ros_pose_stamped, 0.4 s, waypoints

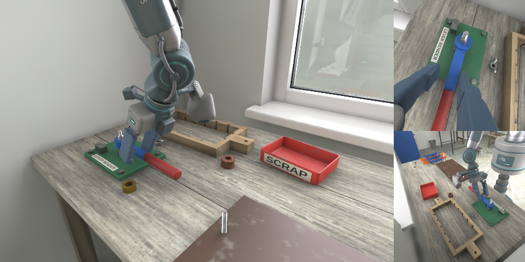R 657 48 49, 16 45 -88, 94 -33 0, 42. Camera 226 -277 333, 84 36 -42, 38 -92 -3
pose: {position: {x: 0.6570, y: 0.0480, z: 0.0488}, orientation: {x: -0.789, y: -0.561, z: -0.204, w: 0.143}}
gripper: {position: 0.0425}

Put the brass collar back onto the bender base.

pose: {position: {x: 0.6343, y: 0.0403, z: 0.0963}, orientation: {x: -0.809, y: -0.521, z: -0.231, w: 0.144}}
